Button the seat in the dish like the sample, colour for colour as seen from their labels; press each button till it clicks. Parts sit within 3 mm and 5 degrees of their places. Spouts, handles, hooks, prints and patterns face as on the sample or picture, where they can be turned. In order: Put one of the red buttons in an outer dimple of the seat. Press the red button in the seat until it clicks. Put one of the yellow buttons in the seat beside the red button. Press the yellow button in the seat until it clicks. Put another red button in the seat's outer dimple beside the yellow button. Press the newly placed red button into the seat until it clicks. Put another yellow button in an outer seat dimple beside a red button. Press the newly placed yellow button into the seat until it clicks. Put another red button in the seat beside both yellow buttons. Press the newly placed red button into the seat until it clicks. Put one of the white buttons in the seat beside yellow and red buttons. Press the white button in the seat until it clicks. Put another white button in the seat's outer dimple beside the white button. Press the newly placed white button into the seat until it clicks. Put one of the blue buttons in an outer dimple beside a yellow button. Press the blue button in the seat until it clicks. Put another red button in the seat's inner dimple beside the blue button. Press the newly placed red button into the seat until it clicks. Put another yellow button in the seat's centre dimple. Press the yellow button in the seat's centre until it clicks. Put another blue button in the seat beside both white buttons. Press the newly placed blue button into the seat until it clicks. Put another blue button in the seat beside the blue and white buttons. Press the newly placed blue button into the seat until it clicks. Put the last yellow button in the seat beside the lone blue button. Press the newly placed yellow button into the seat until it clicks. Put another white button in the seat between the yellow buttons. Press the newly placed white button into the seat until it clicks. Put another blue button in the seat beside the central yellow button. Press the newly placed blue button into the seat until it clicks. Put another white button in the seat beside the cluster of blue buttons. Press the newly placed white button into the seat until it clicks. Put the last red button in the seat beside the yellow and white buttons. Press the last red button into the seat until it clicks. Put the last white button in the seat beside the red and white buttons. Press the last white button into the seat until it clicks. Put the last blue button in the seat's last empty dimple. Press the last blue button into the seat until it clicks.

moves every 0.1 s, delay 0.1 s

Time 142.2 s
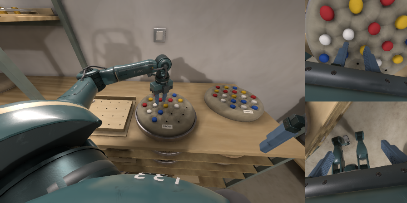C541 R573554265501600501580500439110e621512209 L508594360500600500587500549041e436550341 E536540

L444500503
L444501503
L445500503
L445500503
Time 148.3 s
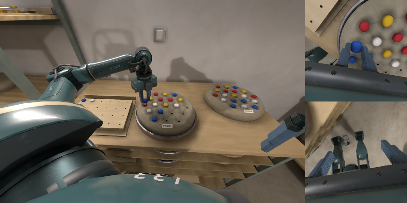C541 R573553265501600501580500439110e620512209 L499584350500600500587500549026e430548340 E536540

L557501492e552497516
L555501492e552493512
L545503494
L533507495
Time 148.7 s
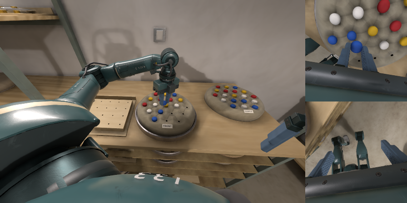C541 R573553265501600501580500439110e620512209 L522585346500600500587501549026e451547345 E536540

L517506497
L505502499
hold
hold
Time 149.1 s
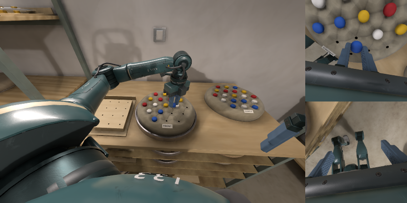C541 R573553265501600501580500439110e620512209 L529586345500600500587500549026e455548345 E536540

L500508500
L500515499
L499518499
L500516499
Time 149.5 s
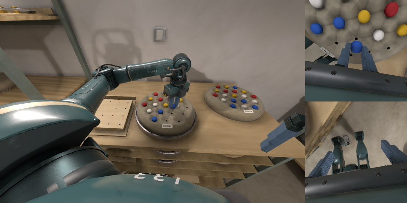C541 R573553265501600501580500439110e620512209 L529590345500600500587500549026e455550344 E536540

L500515500
L500514500
L500512500
L499510500
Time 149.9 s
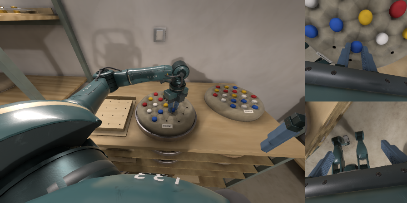C541 R573553265501600501580500439110e620512209 L529597345500600500587500549026e454552344 E536540

L500505500
L500502500
hold
hold
